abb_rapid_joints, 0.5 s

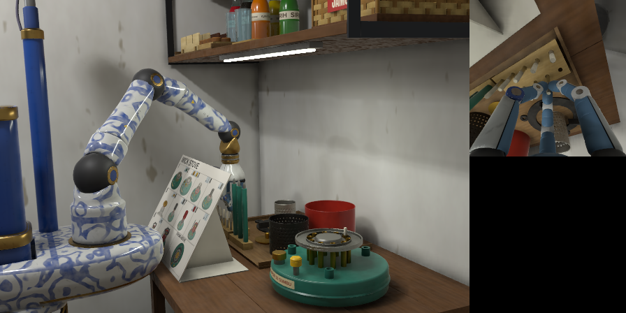R joints -47 43 -29 89 24 54 -20, 525 235 82, 1 0 -100, 87 50 1, 3, tips 0 -8 146, 9 5 146, -9 5 147. Torso joints 532. Base. Camera -107 -1376 500, 37 92 -14, 93 -38 -3
MoveAbsJ [-46.6,43.2,-29.1,88.8,24.1,54.0,-20.0], vmax, fine, tool0;
g_MoveTo 2.7;
Set_thumb [0.0,-8.0,146.4];
Set_index [8.8,4.7,146.3];
Set_middle [-8.8,4.8,146.6];
Set_torso [531.5];
Set_base [0.0,0.0,0.0];

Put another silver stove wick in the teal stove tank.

MoveAbsJ [-44.5,40.5,-30.0,84.8,22.0,60.4,-20.5], vmax, fine, tool0;
g_MoveTo 0.0;
Set_thumb [0.0,1.1,141.4];
Set_index [-4.8,-2.8,138.0];
Set_middle [5.6,-2.8,138.3];
